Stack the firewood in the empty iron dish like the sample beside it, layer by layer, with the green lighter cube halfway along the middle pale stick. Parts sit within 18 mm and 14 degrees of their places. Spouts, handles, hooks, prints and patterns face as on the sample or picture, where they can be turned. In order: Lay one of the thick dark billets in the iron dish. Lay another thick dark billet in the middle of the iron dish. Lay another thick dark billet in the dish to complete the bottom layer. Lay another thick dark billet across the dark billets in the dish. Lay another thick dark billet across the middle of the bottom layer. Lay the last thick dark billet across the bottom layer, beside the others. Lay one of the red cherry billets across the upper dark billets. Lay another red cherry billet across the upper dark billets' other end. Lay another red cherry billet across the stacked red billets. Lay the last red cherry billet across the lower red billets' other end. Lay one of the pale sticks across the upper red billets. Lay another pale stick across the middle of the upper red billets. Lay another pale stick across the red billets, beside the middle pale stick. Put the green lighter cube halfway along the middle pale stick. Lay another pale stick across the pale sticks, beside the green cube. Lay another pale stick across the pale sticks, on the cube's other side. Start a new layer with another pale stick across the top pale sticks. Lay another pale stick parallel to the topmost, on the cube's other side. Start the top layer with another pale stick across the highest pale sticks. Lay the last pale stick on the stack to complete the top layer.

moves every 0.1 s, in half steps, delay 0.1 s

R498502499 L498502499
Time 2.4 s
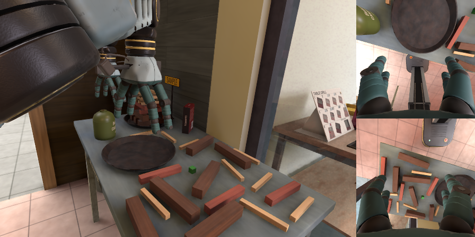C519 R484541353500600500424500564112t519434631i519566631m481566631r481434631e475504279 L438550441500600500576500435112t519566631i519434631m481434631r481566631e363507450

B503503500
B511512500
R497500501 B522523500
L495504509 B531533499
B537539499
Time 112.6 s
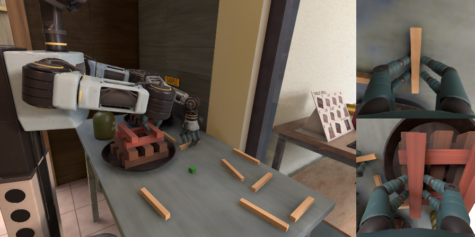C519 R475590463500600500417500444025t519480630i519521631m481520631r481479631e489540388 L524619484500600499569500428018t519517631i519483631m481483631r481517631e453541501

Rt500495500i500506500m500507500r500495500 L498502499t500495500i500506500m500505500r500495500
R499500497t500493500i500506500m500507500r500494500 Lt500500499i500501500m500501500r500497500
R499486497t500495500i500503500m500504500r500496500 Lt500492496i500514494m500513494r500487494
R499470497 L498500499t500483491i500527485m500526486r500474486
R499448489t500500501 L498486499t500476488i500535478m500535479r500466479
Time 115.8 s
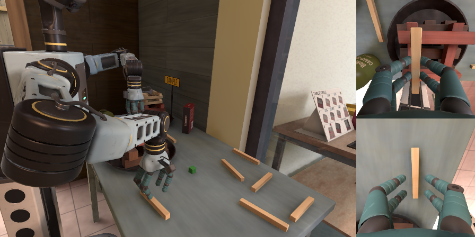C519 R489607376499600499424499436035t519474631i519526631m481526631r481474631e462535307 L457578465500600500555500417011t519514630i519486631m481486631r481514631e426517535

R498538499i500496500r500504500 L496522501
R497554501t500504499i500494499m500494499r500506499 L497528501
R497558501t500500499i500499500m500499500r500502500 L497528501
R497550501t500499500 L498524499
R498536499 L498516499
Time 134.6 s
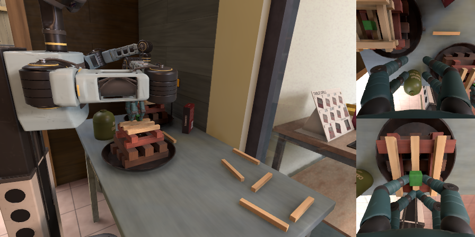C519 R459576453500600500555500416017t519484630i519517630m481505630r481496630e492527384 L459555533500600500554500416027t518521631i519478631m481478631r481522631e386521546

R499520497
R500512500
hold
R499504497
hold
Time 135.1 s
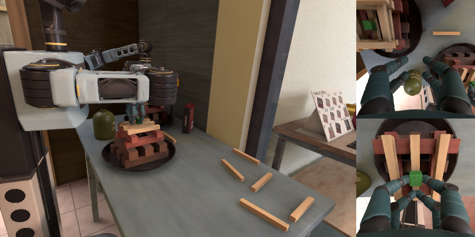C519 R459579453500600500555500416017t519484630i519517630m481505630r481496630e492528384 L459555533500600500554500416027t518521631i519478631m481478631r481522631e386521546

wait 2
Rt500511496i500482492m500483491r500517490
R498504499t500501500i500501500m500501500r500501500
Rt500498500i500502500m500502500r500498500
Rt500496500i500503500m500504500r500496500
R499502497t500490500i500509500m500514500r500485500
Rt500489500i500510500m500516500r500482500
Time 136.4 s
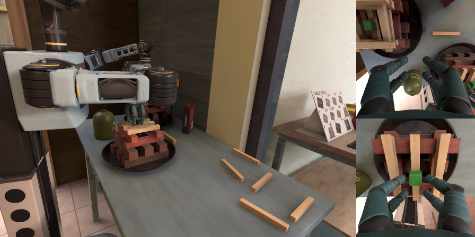C519 R459578453500600500555500416035t519474631i519526631m481524631r481475631e492528384 L459555533500600500554500416027t518521631i519478631m481478631r481522631e386521546

R517436466
R534434433
R548440406
R559452384e511472371
R565464374e501472358
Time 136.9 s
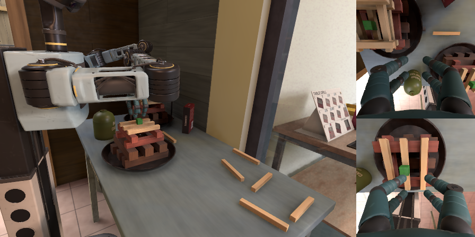C519 R465565442500600501555500416034t519475631i519525631m481525631r481475631e494523370 L459555533500600500554500416027t518521631i519478631m481478631r481522631e386521546

R568476368e488480350
R569486367
R565502372
R560516382 L498502499
R545528411
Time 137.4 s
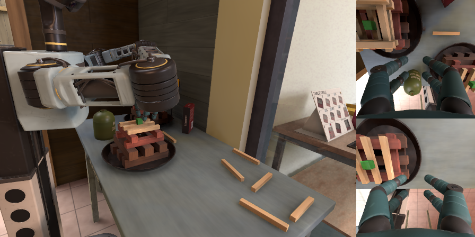C519 R479561417500600501555501416034t519475631i519525631m481525631r481475631e490522340 L459555532500600500554500416027t518521631i519478631m481478631r481522631e386521546

R527532441
R513526471
R504516487
hold
hold
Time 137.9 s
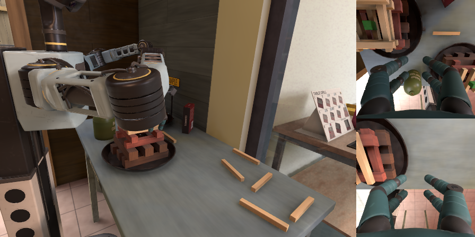C519 R484566407500600500555500416034t519475631i519525631m481525631r481475631e486525332 L459555533500600500554500416027t518521631i519478631m481478631r481522631e386521546

hold
hold
B501497506
B503492518
B504487531
B506482542
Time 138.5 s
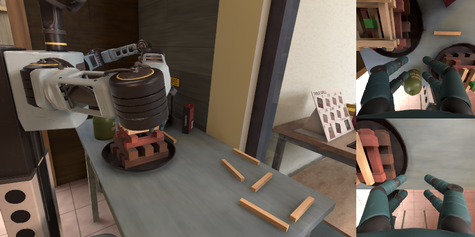C519 R485566408500600500558500418034t519475631i519525631m481525631r481475631e492525334 L456555533500600500557500418027t518521631i519478631m481478631r481522631e382521543

B508477552
B510473562
B511471569
B512469574
B513467577
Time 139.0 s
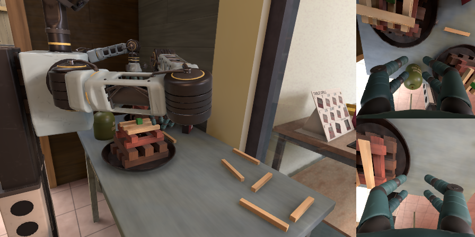C519 R494566418500600500574500433034t519475631i519525631m481525631r481475631e518525348 L438555534500600500574500432027t518521631i519478631m481478631r481522631e363521526

B513466578
B512467577
B512469574
B511472568
B510475560
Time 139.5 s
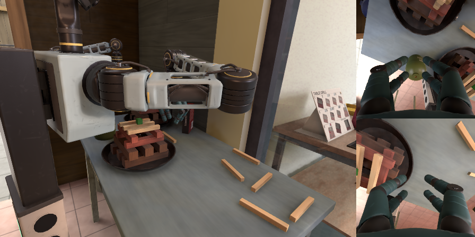C519 R502566433500600500590500456034t519475631i519525631m481525631r481475631e544525372 L416555528500600500590500456027t518521631i519478631m481478631r481522631e346521500

B508478551
B506482541
B504488529
B502493516
hold
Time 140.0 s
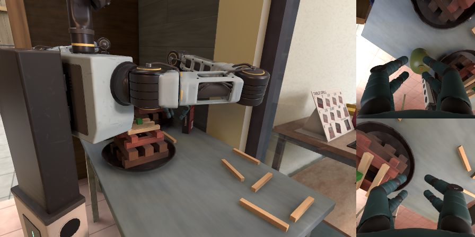C519 R505566442500600500596500471034t519475631i519525631m481525631r481475631e554525387 L405555523500600500595500470027t518521631i519478631m481478631r481522631e340521487

hold
hold
hold
hold
R508504494500506500500t500502500i500498500m500498500r500502500
R518508489500512500500t500508497i500489497m500489497r500512497
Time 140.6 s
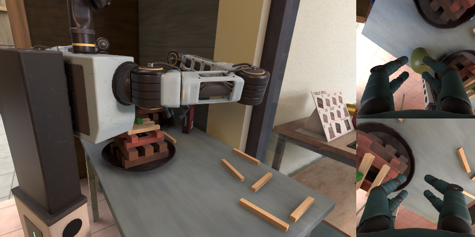C519 R505566443500600500596500471034t519475631i519525631m481525631r481475631e554525386 L404555523500600500596500471027t518521631i519478631m481478631r481522631e340521487

R536512478500522500500t500503499i500497499m500496499r500504499
R554518469500532500500t500509498i500487497m500487497r500513497
R567522460500542500500t500500501i500499501m500499501r500502501
R574526456500548500500t500497502i500504502m500504502r500496502
R576528452501550498500
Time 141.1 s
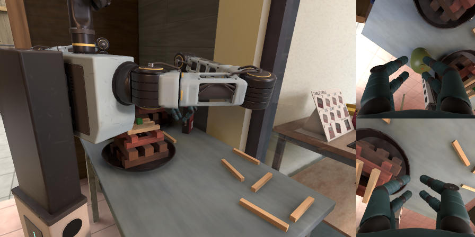C519 R514569438500600500588500453018t519482630i519516629m481516629r481485629e556527373 L404555523500600500596500471027t518521631i519478631m481478631r481522631e340521487

R576528452501550498500
R574528450498550499500t500499500
R573528447498552499500
R570528444498552499500
R568528444501552498500
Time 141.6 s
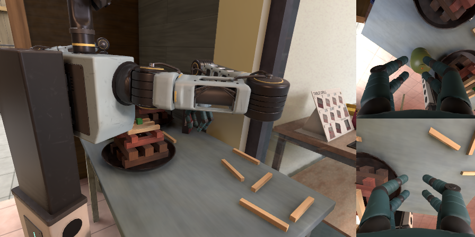C519 R529574428499600500566500425028t519478631i519522631m481522631r481479631e553528354 L404555523500600500596500471027t518521631i519478631m481478631r481522631e340521487

R566528443501550498500
R567530441501550498500
R565530441499550497500
R563530438498552499500
R560530437498552499500
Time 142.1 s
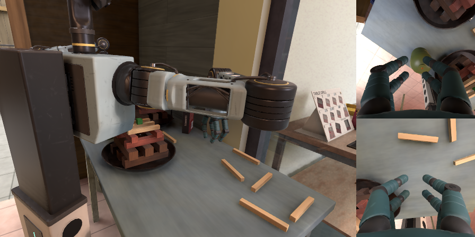C519 R543580416500600500535500406028t519478631i519522631m481522631r481479631e546527339 L404555523500600500596500471027t518521631i519478631m481478631r481522631e340521487

R558532434500550500500
R557532432501550498500e460496441
R555532431501550498500
R551532430501550498500
R552534428498552499500
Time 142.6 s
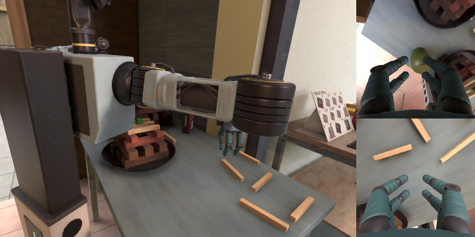C519 R555586403500600500500500400028t519478631i519522631m481522631r481479631e538525328 L404555523500600500596500471027t518521631i519478631m481478631r481522631e340521487

R548534427498552499500
R549536425498552499500
R545536424500550500500
R543538421500550500500
R542540419501550498500e468498475
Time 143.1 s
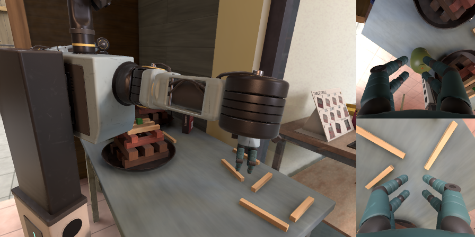C519 R564593388499600500464500407028t519478631i519522631m481522631r481479631e531523321 L404555523500600500596500471027t518521631i519478631m481478631r481522631e340521487

R540544418499550497500e470500476
R538548420499550497500
R534550425498546499500
R527548441500536500500
R517542459500524500500
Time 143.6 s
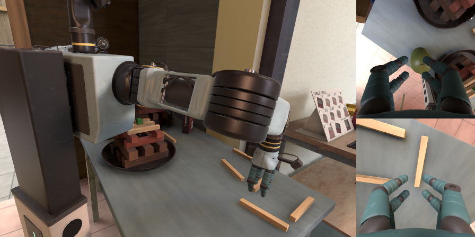C519 R572602372500600500434500424028t519478631i519522631m481522631r481479631e526523317 L404555523500600500596500471027t518521631i519478631m481478631r481522631e340521487

R509528478
hold
hold
hold
hold
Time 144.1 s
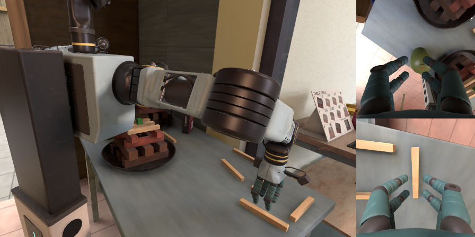C519 R574607368500600500429500430028t519478631i519522631m481522631r481479631e526523317 L404555523500600500596500471027t518521631i519478631m481478631r481522631e340521487

hold
hold
R497502501
hold
R497502501
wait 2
R500514500
R501530498
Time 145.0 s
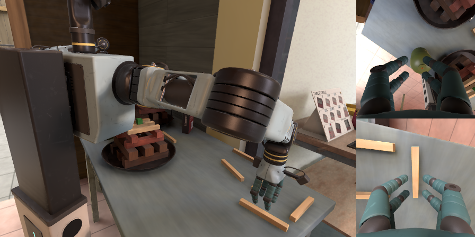C519 R574607369500600500429500430028t519478631i519522631m481522631r481479631e526523317 L404555523500600500596500471027t518521631i519478631m481478631r481522631e340521487

R501550498
R501560498
R501556498
R501544498e513508511
R501526498e505510504
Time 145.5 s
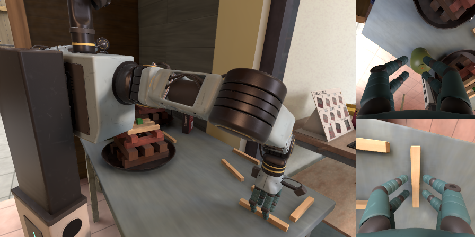C519 R574617369499600500429499430028t519478631i519522631m481522631r481479631e530524320 L405555523500600500596500471027t518521631i519478631m481478631r481522631e340521487

R498514499
hold
hold
hold
Rt500506500i500495500m500495500r500505500
R500504500
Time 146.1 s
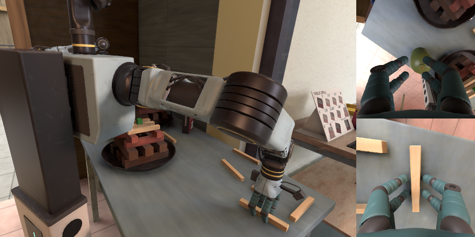C519 R574619369500600500429500430026t519479631i519521631m481521631r481479631e530525320 L404555523500600500596500471027t518521631i519478631m481478631r481522631e341521487

Rt500506500i500495500m500495500r500505500
Rt500506500i500495500m500495500r500505500
Rt500506500i500495500m500495500r500505500
Rt500501500i500500499m500499500r500506500
Rt500509496i500486495m500487495r500513495
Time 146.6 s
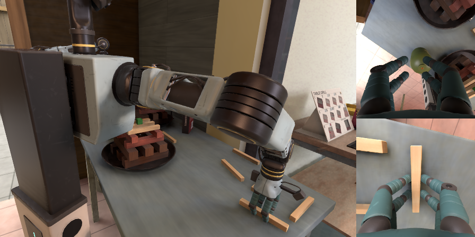C519 R574619369500600500429500430015t519486632i519517632m481516632r481485632e530525320 L404555523500600500596500471027t518521631i519478631m481478631r481522631e341521487

R499500497t500518491i500473486m500474486r500525486
R499486497t500524486i500464478m500464477r500534478
R497470501t500523487m500465478r500532479
R490454518500502500500t500522488
R480442538
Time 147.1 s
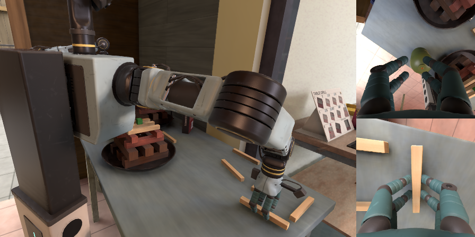C519 R574615369500600500429500430011t519488630i519515631m481515631r481488631e529524319 L404555523500600500596500471027t518521631i519478631m481478631r481522631e341521487

R463434566500504500500
R450432587
R437434602500504500500e522508517
R429436608500504500500e531514527
R422440610500504500500
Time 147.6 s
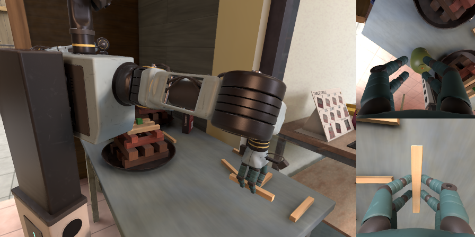C519 R564601386500600500427500432011t519488630i519515631m481515631r481488631e531524321 L404555523500600500596500471027t518521631i519478631m481478631r481522631e341521487

R418442608500504500500
R414444607502506501500
R409446604501506503500
R404448600501506503500
R399450596
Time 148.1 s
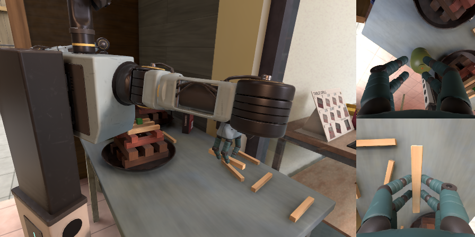C519 R547589408500600500424500435011t519488630i519515631m481515631r481488631e542526333 L404555523500600500596500471027t518521631i519478631m481478631r481522631e340521487

R396452591500504500500
R391454587500506500500
R386454582
R381456578501506503500e541498637
R377458573501506503500e531490644
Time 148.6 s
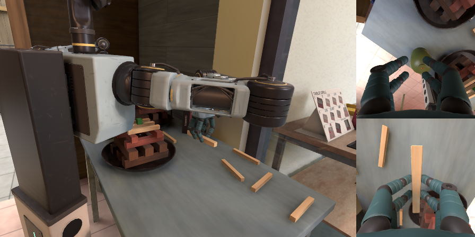C519 R525579426501600499422500437011t519488630i519515631m481515631r481488631e553528356 L405555523500600500596500471027t518521631i519478631m481478631r481522631e340521487

R374460567e516484650 Le500500500
R370462562501506503500e502482656
R368464555
R363468549501506503500t500521489
R360472544
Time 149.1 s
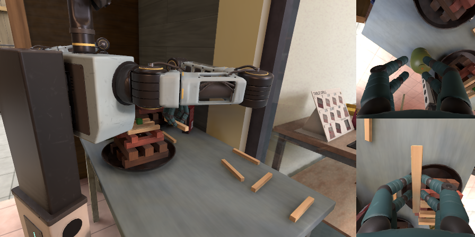C519 R499571439501600499420500440011t519488630i519515631m481515631r481488631e554525388 L404555523500600500596500471027t518521631i519478631m481478631r481522631e340521487

R356476539501506503500
R355480534
R353488527499506502500
R353496521499506502500
R363512516
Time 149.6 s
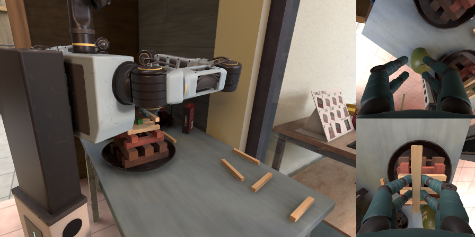C519 R470567447501600499417500444011t519488630i519515631m481515631r481488631e539521417 L404555523500600500596500471027t518521631i519478631m481478631r481522631e340521487

R379526510501504503500
R412538506
R447540502
R475530499
hold
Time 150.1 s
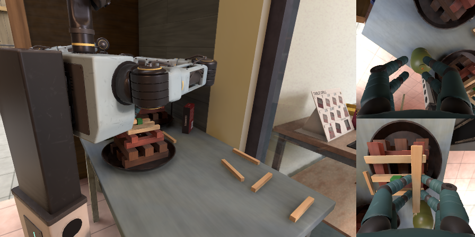C519 R453573449501600499416500445011t519488630i519515631m481515631r481488631e526522429 L404555523500600500596500471027t518521631i519478631m481478631r481522631e340521487

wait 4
R501502498
hold
R501502496
hold
hold
hold
R503510499
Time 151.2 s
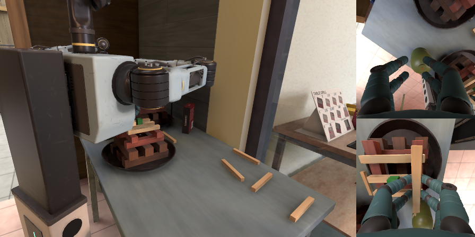C519 R453574448500600500416500445011t519488630i519515631m481515631r481488631e527522429 L404555523500600500596500471027t518521631i519478631m481478631r481522631e340521487

R503518499
R503526499500498500500
R503528499
R501524498t500520490i500464478m500465478
R501520498
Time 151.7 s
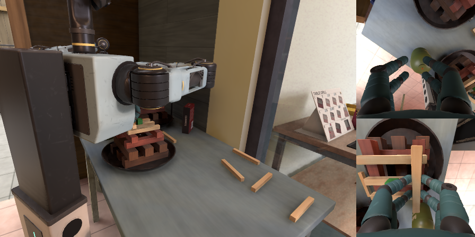C519 R453578449500600499417500444011t519488630i519515631m481515631r481488631e527524429 L404555523500600500596500471027t518521631i519478631m481478631r481522631e340521487

hold
R501508498
hold
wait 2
Rt500511496i500480491m500480491r500517492
R501504498t500501500i500501500m500501500r500501500
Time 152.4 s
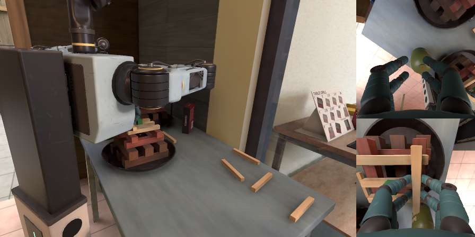C519 R453580449500600499417500444011t519488630i519515631m481515631r481487631e527525429 L404555523500600500596500471027t518521631i519478631m481478631r481522631e340521487

Rt500498500i500502500m500502500r500498500
Rt500496500i500504500m500504500r500496500
Rt500496500i500504500m500504500r500496500
R499500497
R499486496t500497500i500501500m500501500r500497500
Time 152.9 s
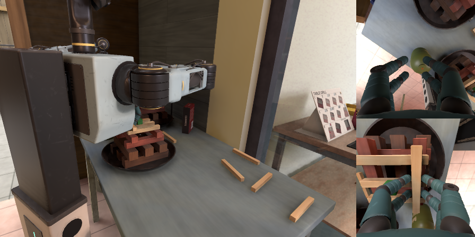C519 R453580449500600499417500444021t519483631i519520631m481520631r481483631e527525429 L404555523500600500596500471027t518521631i519478631m481478631r481522631e340521487

R501468496
R513448498t500498500r500498500
R532438499
R566438504t500499500
R599450506
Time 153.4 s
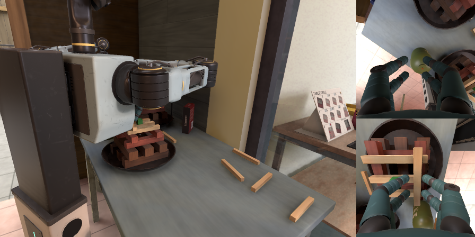C519 R456571449500600500417500444024t519480631i519521631m481520631r481480631e530521426 L404555523500600500596500471027t518521631i519478631m481478631r481522631e340521487

R625466508
R640482508
R646496508
R648506509
R650514509
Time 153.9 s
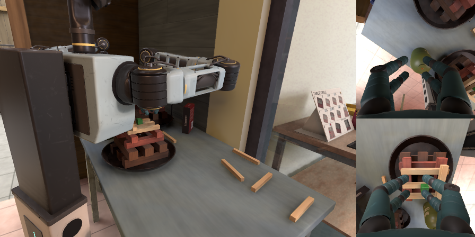C519 R481566451499600500417499444025t519480631i519521631m481520631r481480631e546522407 L404555523500600500596500471027t518521631i519478631m481478631r481522631e340521487

R650518509
R650524509
R648528509
R648532511
R646534510
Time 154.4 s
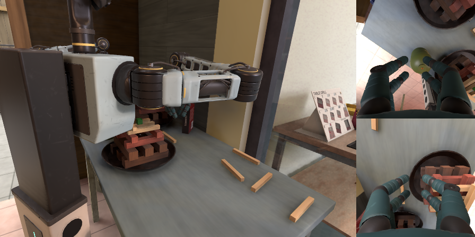C519 R511569453499600499417499444025t519480631i519521631m481520631r481480631e554526389 L404555523500600500596500471027t518521631i519478631m481478631r481522631e340521487

R646538510e512510447
R646542508e509508457
R646544508e506504468
R644546509e502508480
R642550509
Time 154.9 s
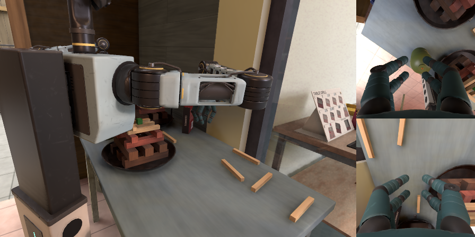C519 R541577455499600499417498444025t519480631i519521631m481520631r481480631e555528380 L404555523500600500596500471027t518521631i519478631m481478631r481522631e340521487

R640554508
R640558508
R637562509
R634570508
R630578507
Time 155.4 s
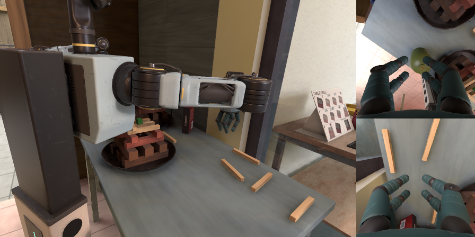C519 R569587458498600499417498444025t519480631i519521631m481520631r481480631e555531384 L404555523500600500596500471027t518521631i519478631m481478631r481522631e340521487

R615586507
R599590506
R568580503
R542564500
R519540500
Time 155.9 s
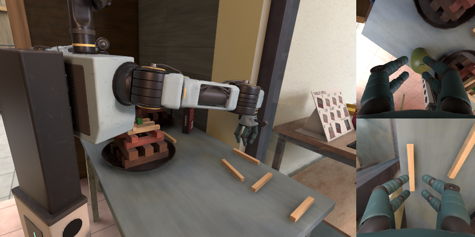C519 R589603459498600499417498444025t519480631i519521631m481520631r481480631e552537395 L405555523500600500596500471027t518521631i519478631m481478631r481522631e340521487

hold
R503508499
hold
hold
hold
R499514497t500498500i500501500m500502500r500498500
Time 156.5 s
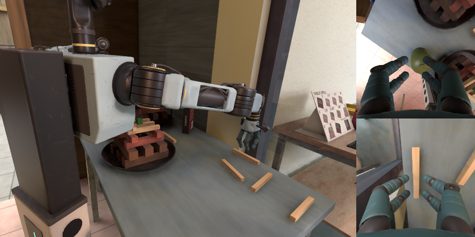C519 R591607459500600499417499444025t519480631i519521631m481520631r481480631e551538395 L404555523500600500596500471027t518521631i519478631m481478631r481522631e340521487

R497530497
R497550495
R497560495i500501500
R499556497
R499544497
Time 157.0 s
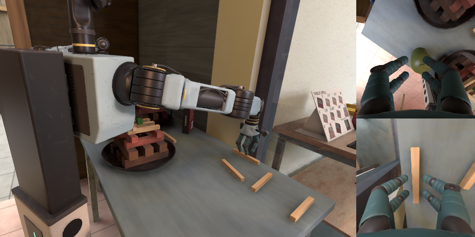C519 R591614458500600499417499444028t519478631i519522631m481522631r481478631e550542397 L404555523500600500596500471027t518521631i519478631m481478631r481522631e340521487

R499526497
R499514497
hold
hold
hold
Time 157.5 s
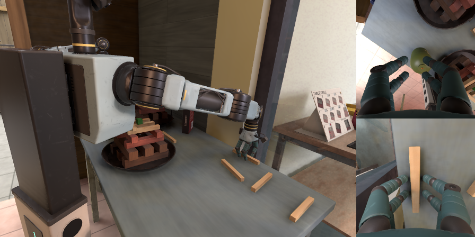C519 R591619458500600499417500444028t519478631i519522631m481522631r481478631e549544398 L404555523500600500596500471027t518521631i519478631m481478631r481522631e340521487

hold
hold
R498500499
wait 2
Rt500505500i500495500m500495500r500505500
R498502499
Rt500505500i500495500m500495500r500505500
Rt500505500i500495500m500495500r500505500
Rt500505500i500495500m500495500r500505500
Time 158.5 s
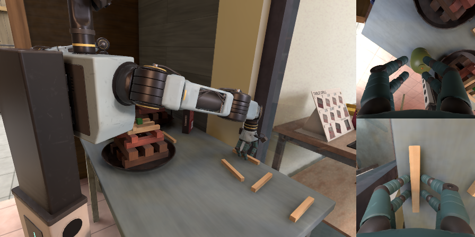C519 R591619459500600499417500444018t519483631i519517631m481517631r481483631e549544398 L404555523500600500596500471027t518521631i519478631m481478631r481522631e340521487

Rt500503500i500495500m500495500r500505500
Rt500505498i500492497m500492497r500508497
R501500498t500514494i500479490m500479490r500521490
R501488498t500522489i500468481m500468481r500532481
R496470499t500523487i500466478m500466478r500534478
R480450498t500522488m500467479
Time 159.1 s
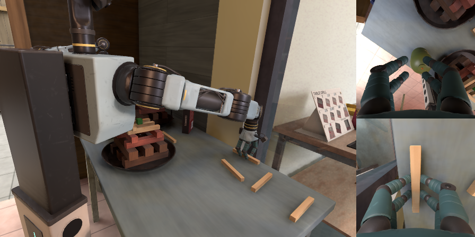C519 R591617459500600499417500444011t519487630i519514631m481514631r481486631e550543397 L405555523500600500596500471027t518521631i519478631m481478631r481522631e340521487

R458436500r500533479
R429428501
R401424501
R382428501
R372432500
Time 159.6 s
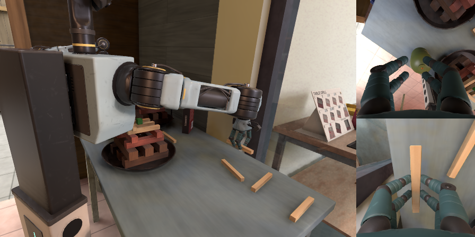C519 R577603459501600500417501444011t519487630i519514631m481514631r481487631e554537387 L404555523500600500596500471027t518521631i519478631m481478631r481522631e340521487

R368436501
R364440499e505476485
R361444501e503474499
R361448501e500482506
R361450501e498482520
